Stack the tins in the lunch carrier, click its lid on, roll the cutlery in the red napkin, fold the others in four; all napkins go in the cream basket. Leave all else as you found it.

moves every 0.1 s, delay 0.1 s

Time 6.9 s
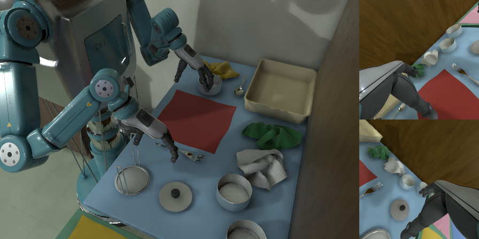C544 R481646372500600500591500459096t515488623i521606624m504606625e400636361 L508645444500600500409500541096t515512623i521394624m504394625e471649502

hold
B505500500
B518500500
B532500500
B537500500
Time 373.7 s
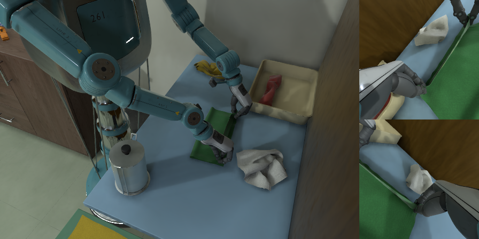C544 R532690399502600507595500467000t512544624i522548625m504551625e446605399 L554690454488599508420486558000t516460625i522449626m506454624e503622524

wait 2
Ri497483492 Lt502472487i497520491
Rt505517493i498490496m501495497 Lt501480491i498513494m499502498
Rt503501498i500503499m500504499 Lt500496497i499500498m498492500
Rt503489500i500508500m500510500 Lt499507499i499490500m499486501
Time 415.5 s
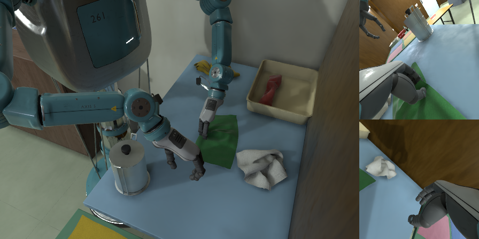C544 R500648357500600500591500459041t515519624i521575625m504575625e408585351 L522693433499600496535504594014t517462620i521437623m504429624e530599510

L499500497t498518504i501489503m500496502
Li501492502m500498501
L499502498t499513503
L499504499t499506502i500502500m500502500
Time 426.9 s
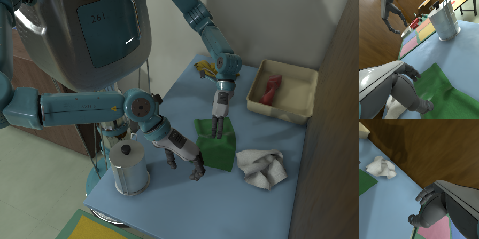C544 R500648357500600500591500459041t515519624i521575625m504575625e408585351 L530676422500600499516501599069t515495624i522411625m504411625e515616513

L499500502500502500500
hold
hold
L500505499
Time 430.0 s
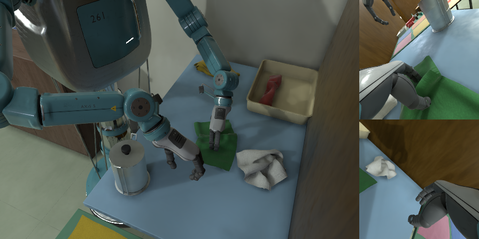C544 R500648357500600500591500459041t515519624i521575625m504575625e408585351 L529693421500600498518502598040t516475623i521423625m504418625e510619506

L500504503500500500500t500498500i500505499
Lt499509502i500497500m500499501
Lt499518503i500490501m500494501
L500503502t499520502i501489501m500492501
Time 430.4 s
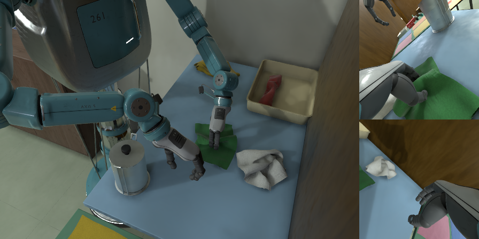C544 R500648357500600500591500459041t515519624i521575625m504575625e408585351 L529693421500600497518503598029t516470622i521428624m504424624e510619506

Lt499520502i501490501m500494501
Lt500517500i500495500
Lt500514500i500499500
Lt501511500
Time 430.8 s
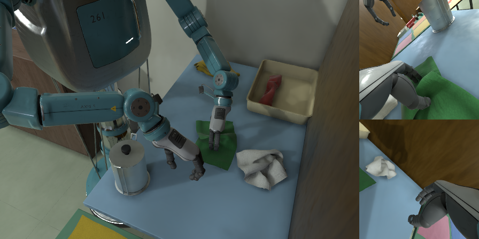C544 R500648357500600500591500459041t515519624i521575625m504575625e408585351 L529693421500600498518502598056t514488624i521416626m504416625e510619506

Lt501497501i500502500m500501500
Lt501483499i500507499m500504499
L500505503t502471497i500514499m500508499
Lt503466494i499517498m500510498
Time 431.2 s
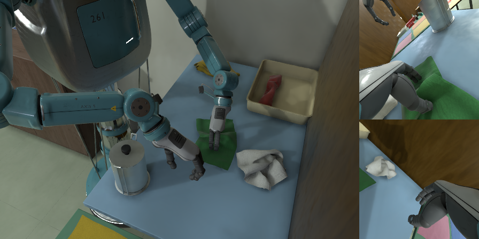C544 R500648357500600500591500459041t515519624i521575625m504575625e408585351 L529693422500600498518501598060t514493624i521418625m504417625e510619506

Lt503473495i499515498m500510499
Lt501489498i500509499m500508499
Lt500500501i500503500m500504500
Lt499510503i500495501m500499501
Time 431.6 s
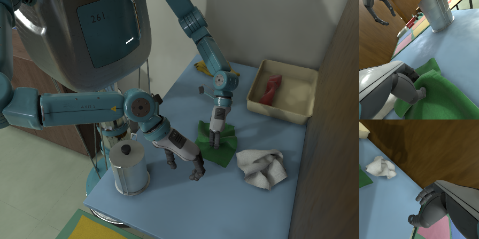C544 R500648357500600500591500459041t515519624i521575625m504575625e408585351 L529693421500600498518502598014t517461620i520435623m504429623e510619506

Lt499518504i500491502m500495502
Lt499519504i501490502m500495502
L500503502500500500500m500498502
L500505502t499512502m500500501
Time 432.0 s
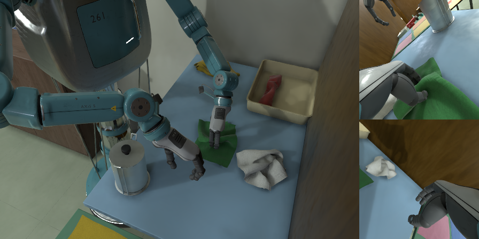C544 R500648357500600500591500459041t515519624i521575625m504575625e408585351 L529693421500600497518503598029t516472623i521429625m504427625e510619507

Lt499508501i500502500m500503500
hold
L500505504t499500501i500505500m500504500
Lt500492499i500506499m500504499
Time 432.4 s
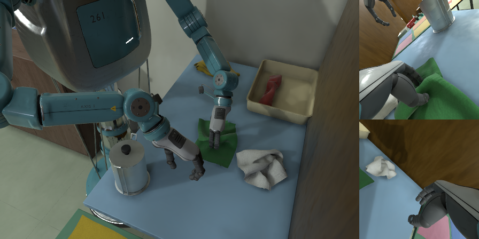C544 R500648357500600500591500459041t515519624i521575625m504575625e408585351 L529693421500600497518503598033t515477624i521428625m504428626e510619506

Lt501480495i499512497m500507498
Lt502472491i499517495m500510497
L499504501499500501500
Lt502486495i500510497m500507498
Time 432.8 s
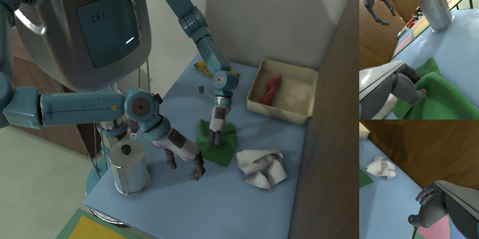C544 R500648357500600500591500459041t515519624i521575625m504575625e408585351 L529693422500600497518503598003t516457619i520441623m504437623e510619507

L499503501t502489496i500510497m500506499
L500504501t502488496m501506499
L500505501t502487495i499512496m501507498
Lt501486495m501508498
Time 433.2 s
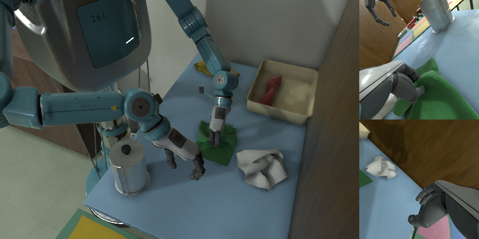C544 R500648357500600500591500459041t515519624i521575625m504575625e408585351 L529693422499600496518504598001t517456620i521441623m504439624e510619507

L499505502500500500500t501486494i499513496
Li500514495m500508497
Lt502485493m500508497
Lt502484493m500509497
L499505502
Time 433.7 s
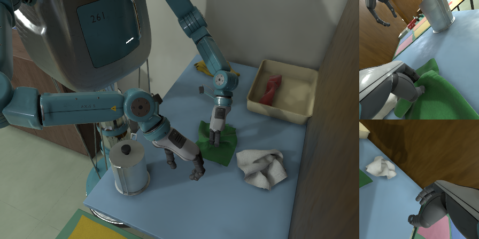C544 R500648357500600500591500459041t515519624i521575625m504575625e408585351 L529693421499600496517505598000t517456621i521441624m504440625e510619507

Li499515495
L500505503500500500500
Lt501483492i499515494m500509496
hold
Li498516493m500509496
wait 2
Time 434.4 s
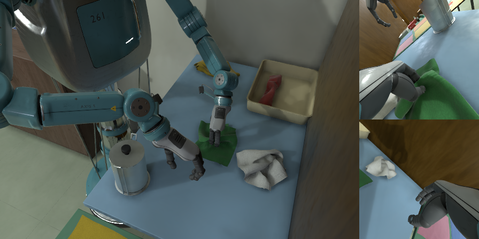C544 R500648357500600500591500459041t515519624i521575625m504575625e408585351 L529693421499600495517505598000t517456621i521442624m504441625e510619507

Lt502482492
L500500500
L500500502
L500499502m501509496
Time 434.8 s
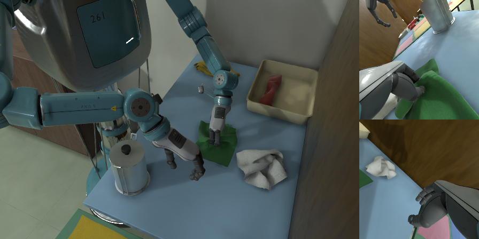C544 R500648357500600500591500459041t515519624i521575625m504575625e408585351 L529692421499600495518505598000t516456621i519442624m504441625e510619507

L500495502501500500500
L500491501
L500489500
L500489500501501500500
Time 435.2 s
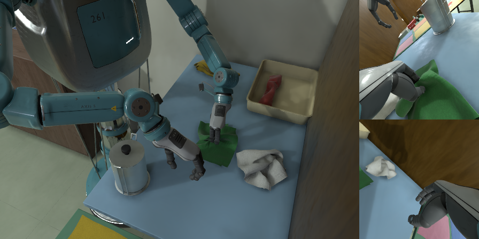C544 R500648357500600500591500459041t515519624i521575625m504575625e408585351 L529690422499600496518504598000t516456621i519442624m504442624e511619509

L500489500
L500490500
L500492500
L500495500
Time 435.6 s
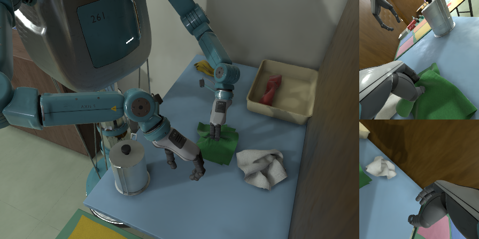C544 R500648357500600500591500459041t515519624i521575625m504575625e408585351 L529685422499600497518503598000t516456621i519442624m504442624e512618511

hold
hold
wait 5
L500497500
L500494500
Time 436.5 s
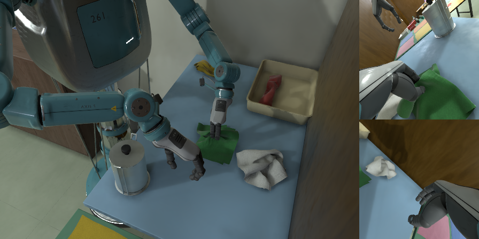C544 R500648357500600500591500459041t515519624i521575625m504575625e408585351 L529685422499600497518503598000t516456621i519442624m504442624e512618511

L501491500
L500490500
L500489500
L500488500
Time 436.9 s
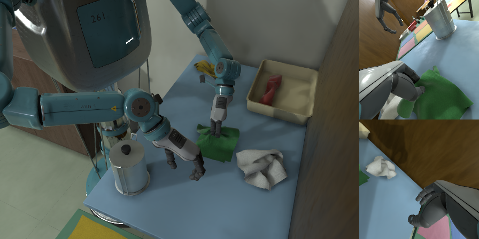C544 R500648357500600500591500459041t515519624i521575625m504575625e408585351 L529680422499600497518503598000t516456621i519442624m504442624e514617512

L500488500500499500500
L500489500
L500491500
L500493499
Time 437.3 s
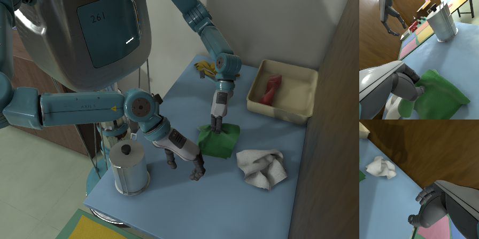C544 R500648357500600500591500459041t515519624i521575625m504575625e408585351 L529676422499600497518503598000t516456621i519442624m504442624e514616513

L500496500
hold
hold
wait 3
L501497501500499500500
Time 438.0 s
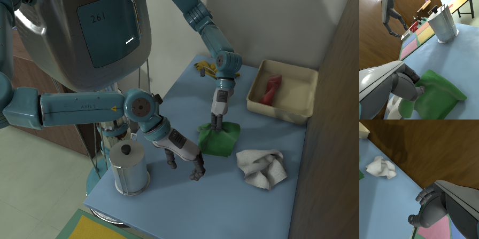C544 R500648357500600500591500459041t515519624i521575625m504575625e408585351 L529674422499600497518503598000t516456621i519442624m504442624e515616514

L503492503499498500500
L505484507498497500500
L508477510498495500500
L510471513498493500500
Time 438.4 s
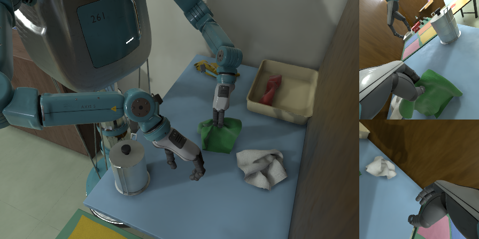C544 R500648357500600500591500459041t515519624i521575625m504575625e408585351 L531668425500600495513505599000t516456621i519442624m504442624e516614518

L511469515498492501500
L514470517497491501500
L516472517497491500500
L519477519497490499500
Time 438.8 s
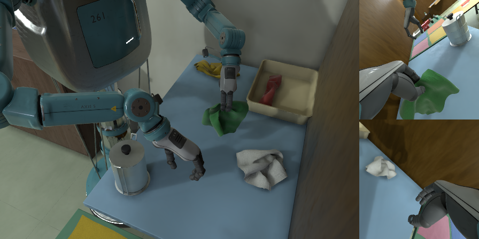C544 R500648357500600500591500459041t515519624i521575625m504575625e408585351 L536656431500600491501509600000t516456621i519442624m504443624e518611526

L522481521497489499500
L524485523497488499500
L525487523497487499500
L525488523497487499500
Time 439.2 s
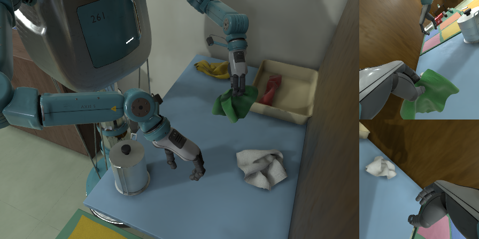C544 R500648357500600500591500459041t515519624i521575625m504575625e408585351 L547648441504599487482514597000t516456621i519442624m504443624e518606538

L526488523497487499500
L526488524497487499500
L526488524497487499500
L525488523498487499500
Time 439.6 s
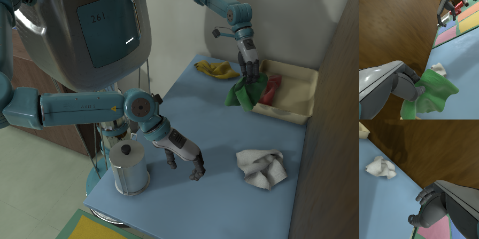C544 R500648357500600500591500459041t515519624i521575625m504575625e408585351 L558643451508598483464519591000t516456621i519442624m504443624e517602547

L525487523498487499500
L525487523497487499500
L526488523497487498500
L526489523497487498500
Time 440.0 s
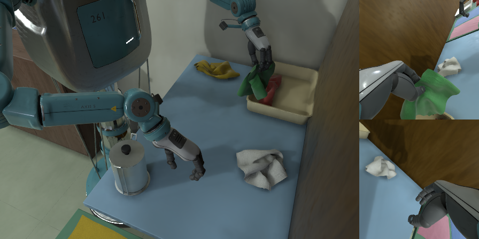C544 R500648357500600500591500459041t515519624i521575625m504575625e408585351 L568638459512597481450522583000t516456621i519442624m504443624e517599552

L526490523497487499500
L527491523497487498500
L529493523498487498500
L530496523498488498500
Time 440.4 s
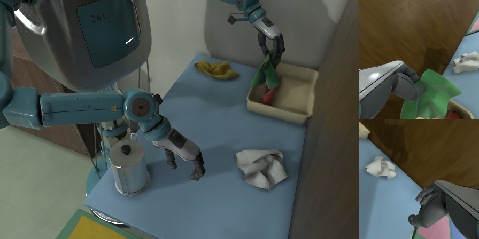C544 R500648357500600500591500459041t515519624i521575625m504575625e408585351 L580633469518596480435527571000t516456621i519442624m504443624e515597556

L530497523498488497500
L530498523499488497500
L531498522499487497500
L531498522498487497500
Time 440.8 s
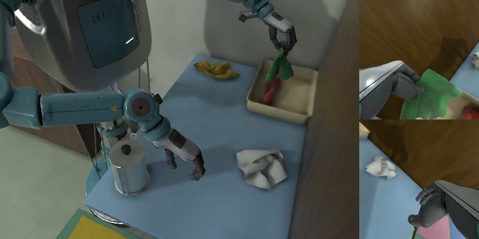C544 R500648357500600500591500459041t515519624i521575625m504575625e408585351 L595632480526595482423532556000t516456621i519442624m504443624e515597556

L530498522498488497500
L527498520498489497500
L523498517499491497500
L516499512499494498500
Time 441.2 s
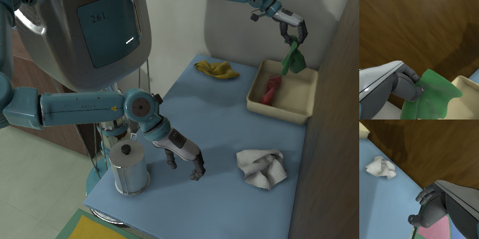C544 R500648357500600500591500459041t515519624i521575625m504575625e408585351 L606631488532593483417536543000t516456621i519442624m504443624e515599554

L511499507499496499500
L505500504500497499500
hold
hold
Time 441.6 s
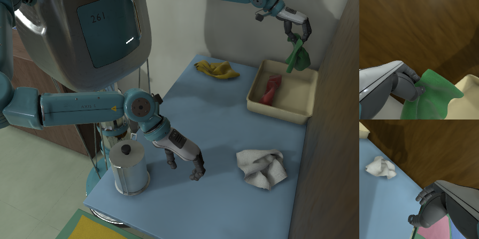C544 R500648357500600500591500459041t515519624i521575625m504575625e408585351 L610631491534593484416538538000t516456621i519442624m504443624e515600552

hold
hold
hold
hold
